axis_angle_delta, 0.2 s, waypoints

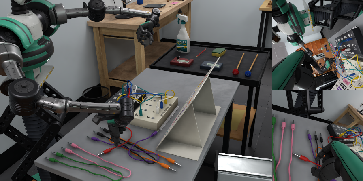R 421 -337 858, -6 -2 -100, -41 91 0, 8, tips 15 30 124, 15 63 125, 7 44 74, -10 40 66, -21 39 59. L 562 202 1075, 26 -86 -43, 95 30 -1, 8, tips 15 -30 124, 15 -63 125, 6 -43 74, -10 -40 66, -22 -39 59. Base. Camera 580 -1249 1550, -6 89 -46, 100 3 -7

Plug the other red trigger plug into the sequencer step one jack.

right position: -1.5 0.0 -1.0; rotation: 0.09 -0.06 0.99 4.5; gripper: 0.8; thumb: 0.0 0.0 0.0; index: 0.0 0.0 0.0; middle: 0.0 0.0 0.0; ring: 0.0 0.0 0.0; little: 0.1 -0.1 0.0
left position: 0.0 0.0 0.0; gripper: 0.9; thumb: 0.0 0.0 0.0; index: 0.0 0.0 0.1; middle: 0.0 0.0 0.0; ring: 0.0 0.0 -0.1; little: 0.1 -0.1 -0.1
base: 0.0 0.0 0.0
